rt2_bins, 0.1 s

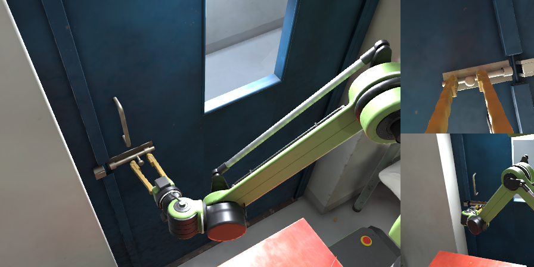R 616 733 951, 97 2 -26, -2 100 0, 34. Camera -50 921 1906, 55 -31 -77, -50 -87 0

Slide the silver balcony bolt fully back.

0 126 128 128 128 128 128 164
